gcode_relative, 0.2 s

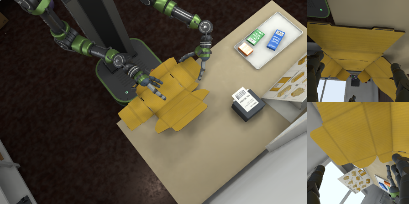R 593 -25 1018, 71 35 -62, -71 28 -65, 126, tips 0 -75 145, 12 74 147, -12 73 146. L 542 203 859, 2 -75 -66, 100 1 1, 126, tips 0 75 145, 12 -74 147, -12 -74 147. Base. Camera 1072 -209 2334, -33 8 -94, 61 78 -14

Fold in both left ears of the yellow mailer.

T1 G91 G1 X-36.0 Y6.1 Z-28.9 A-4.9 B8.3 C-0.5 S126.1
